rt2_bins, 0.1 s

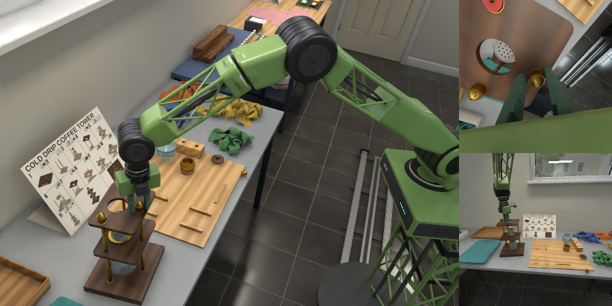R 1005 272 319, 0 0 -100, -88 -47 0, 32. Base. Camera 816 1062 1189, -4 -78 -63, -99 -3 10

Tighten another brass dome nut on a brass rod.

0 128 128 128 128 128 159 175 128 128 128
